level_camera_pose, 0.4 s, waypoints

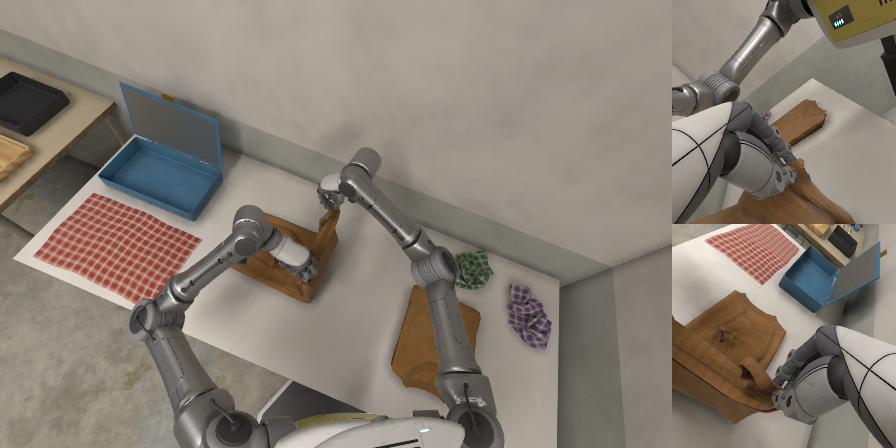R 112 893 546, 24 97 -9, -90 26 35, 0, tips 18 45 132, 25 61 135, 6 62 135, -11 55 131. L 21 903 309, 24 97 -9, -90 26 35, 0, tips 18 -45 133, 25 -61 136, 6 -62 135, -12 -56 132. Base. Camera 1982, 12 87 47, 99 -14 0
R528723387524597491410526535000t500500500i500500500m500500500r500500500 L505726327524597491410526535000t500500500i500500500m500500500r500500500 B500500500

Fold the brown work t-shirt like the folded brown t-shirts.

R529723386524597491410526535000t501515495i498489496m500494497 L506726327t501486495i498511496m500506497r500500499
